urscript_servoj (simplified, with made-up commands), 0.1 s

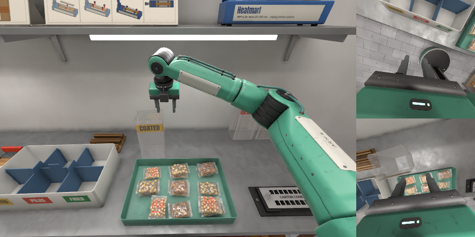R joints 94 17 -75 82 78 -103 70, 672 -41 1123, 22 -4 -97, -14 -99 0, 56. L joints 133 102 -99 133 103 -112 35, 329 470 1126, 15 0 -99, 2 -100 0, 36. Torso joints 630. Base. Head -9 34. Camera 142 -12 1439, 81 -12 -57, -15 -99 0
right: servoj([1.6364, 0.2984, -1.3036, 1.4291, 1.3696, -1.7945, 1.2281])
right: rq_move(126)
left: servoj([2.3170, 1.7723, -1.7270, 2.3218, 1.7895, -1.9612, 0.6195])
left: rq_move(172)
set_torso([0.630])
set_base([0.000, 0.000, 0.0000])
set_head([-0.1505, 0.6005])

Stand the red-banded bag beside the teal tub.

right: servoj([1.6302, 0.4141, -1.3089, 1.5115, 1.3473, -1.7688, 1.1897])
left: servoj([2.3172, 1.7722, -1.7264, 2.3206, 1.7898, -1.9624, 0.6190])
set_base([0.000, 0.000, -0.0002])
